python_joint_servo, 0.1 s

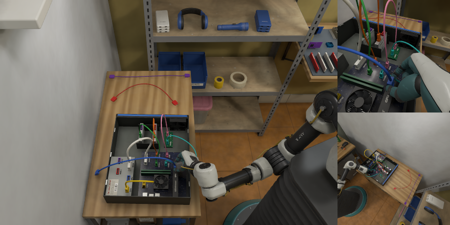R joints 9 2 86 -44 -88 124, 446 -380 95, 44 -22 -87, -43 -90 1, 5, tips 16 33 124, 15 62 125, 7 45 63, -10 43 56, -22 42 51. Torso joints 446. Base. Camera 687 102 1215, -23 -54 -81, -92 40 0
arm.servo_j([0.159, 0.030, 1.498, -0.776, -1.534, 2.173])
arm.gripper.move(0.005)
arm.move_thumb(0.016, 0.033, 0.124)
arm.move_index(0.015, 0.062, 0.125)
arm.move_middle(0.007, 0.045, 0.063)
arm.move_ring(-0.010, 0.043, 0.056)
arm.move_little(-0.022, 0.042, 0.051)
torso.move(0.446)
base.move(0.000, 0.000, 0.000)

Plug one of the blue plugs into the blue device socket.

arm.servo_j([0.181, 0.034, 1.479, -0.747, -1.576, 2.132])
arm.gripper.move(0.000)
arm.move_thumb(0.017, 0.061, 0.112)
arm.move_index(0.020, 0.034, 0.113)
arm.move_ring(-0.010, 0.043, 0.055)
arm.move_little(-0.021, 0.041, 0.051)
